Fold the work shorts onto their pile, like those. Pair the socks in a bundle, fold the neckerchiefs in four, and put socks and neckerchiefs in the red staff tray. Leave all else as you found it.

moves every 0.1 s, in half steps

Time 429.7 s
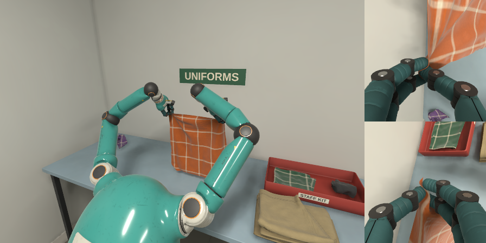C518 R553582500564569534490551415000t500493647i512505647m488503648e558575427 L479582538533570564469572438000t500500644i512496647m488498647e399583514

hold
hold
hold
hold
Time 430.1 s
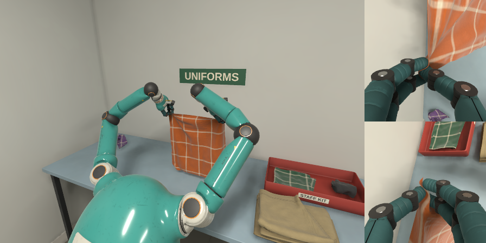C518 R553582500564569534490551415000t500493647i512505647m488503648e558575427 L479582538533570564469572438000t500500644i512496647m488498647e399583514

hold
hold
hold
hold
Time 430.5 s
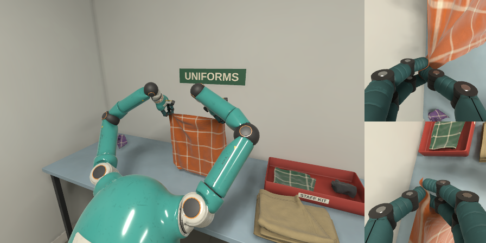C518 R553582500564569534490551415000t500493647i512505647m488503648e558575427 L479582538533570564469572438000t500500644i512496647m488498647e399583514

hold
hold
hold
hold
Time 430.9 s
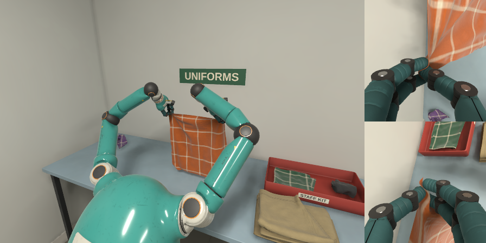C518 R553582500564569534490551415000t500493647i512505647m488503648e558575427 L479582538533570564469572438000t500500644i512496647m488498647e399583514

hold
hold
hold
hold
